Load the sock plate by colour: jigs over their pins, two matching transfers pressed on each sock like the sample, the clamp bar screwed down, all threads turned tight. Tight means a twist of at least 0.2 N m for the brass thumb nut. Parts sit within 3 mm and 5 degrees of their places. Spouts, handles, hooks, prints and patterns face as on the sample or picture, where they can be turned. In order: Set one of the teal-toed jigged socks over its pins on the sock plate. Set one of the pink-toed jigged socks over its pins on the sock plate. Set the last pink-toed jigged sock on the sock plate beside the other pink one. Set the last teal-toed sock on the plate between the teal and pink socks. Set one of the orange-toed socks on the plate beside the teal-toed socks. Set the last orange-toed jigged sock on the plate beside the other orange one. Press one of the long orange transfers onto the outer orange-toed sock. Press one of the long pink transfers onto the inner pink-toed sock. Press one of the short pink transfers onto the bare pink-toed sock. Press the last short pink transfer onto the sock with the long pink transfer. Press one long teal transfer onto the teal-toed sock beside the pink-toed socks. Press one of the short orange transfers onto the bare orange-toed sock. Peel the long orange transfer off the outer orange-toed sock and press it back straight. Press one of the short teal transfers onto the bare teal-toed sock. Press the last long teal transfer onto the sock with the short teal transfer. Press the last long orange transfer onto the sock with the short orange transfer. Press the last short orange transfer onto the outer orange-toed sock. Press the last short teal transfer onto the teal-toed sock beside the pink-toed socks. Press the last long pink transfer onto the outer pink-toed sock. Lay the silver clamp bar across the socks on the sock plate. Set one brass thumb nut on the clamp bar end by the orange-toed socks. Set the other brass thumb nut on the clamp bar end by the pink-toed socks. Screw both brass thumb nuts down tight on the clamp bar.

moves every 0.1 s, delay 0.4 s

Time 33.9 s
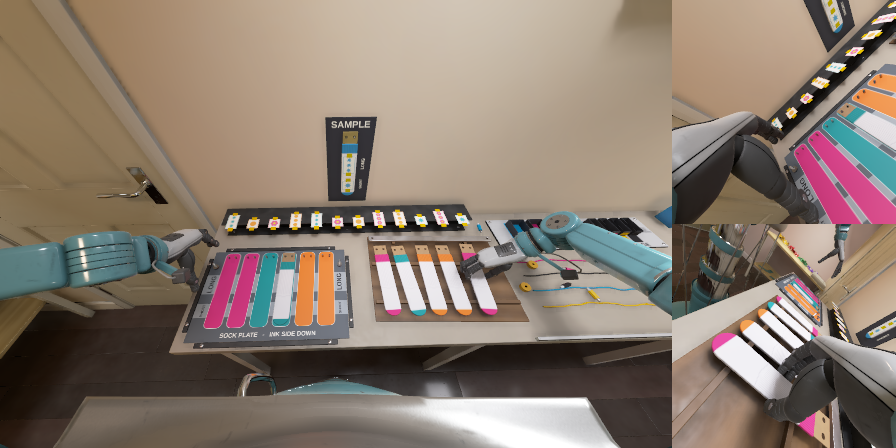C550 R603647326500600500400500506040t515520625i521574626m504574625e621567266 L422616317500600500500500400096t515512623i521394624m504394625e367541252 E500550

R442499500500498501500e492503512
R442500500
R442500500
R442500499500499500500
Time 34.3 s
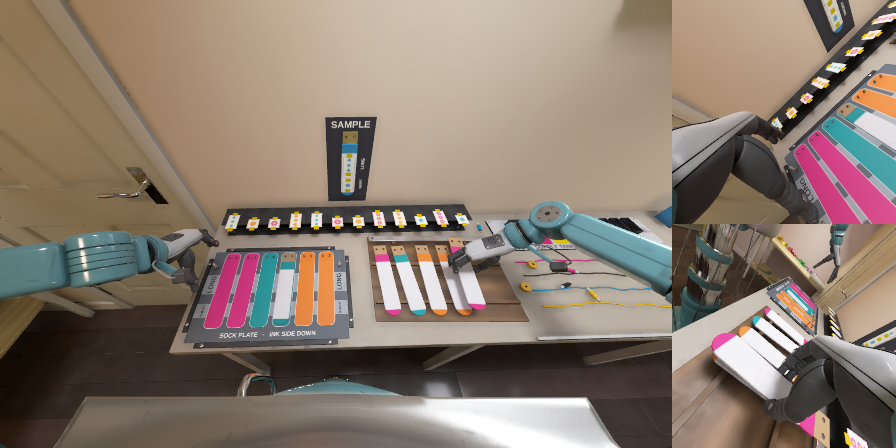C550 R588639326501600501400501505040t515520625i521574626m504574625e623564264 L422616317500600500500500400096t515512623i521394624m504394625e367541252 E500550

R442500500
R442500500500499500500e478509522
R442500500500499501500e475508524
R443499500500499501500
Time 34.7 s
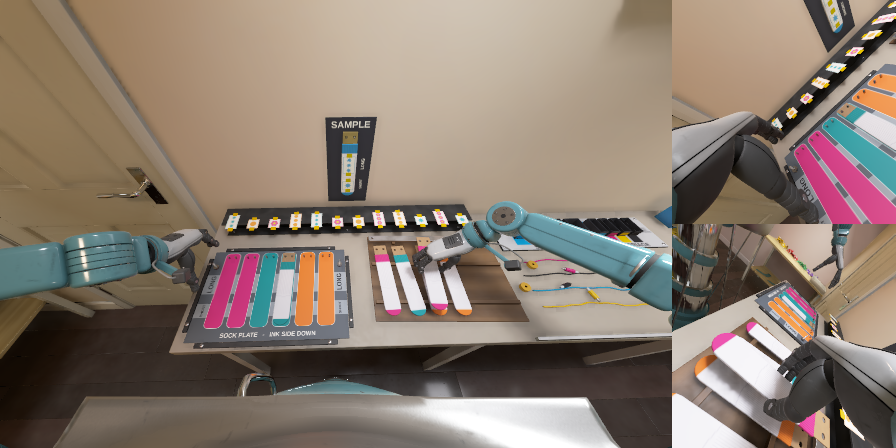C550 R563639326500600500400500503040t515520625i521574626m504574625e619567270 L422616317500600500500500400096t515512623i521394624m504394625e367541252 E500550

R443500499500499500500
R442500500500499500500
R442500500
R442499500500499501500
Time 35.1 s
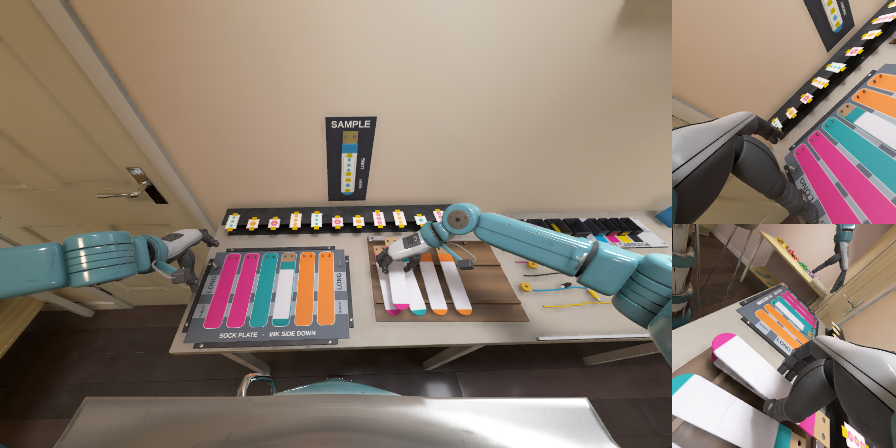C550 R536639326500600500400500502040t515520625i521574626m504574625e606572281 L422616317500600500500500400096t515512623i521394624m504394625e367541251 E500550

R442500500e457504519
R442500500501499500500
R443500500501498500500
R444500499
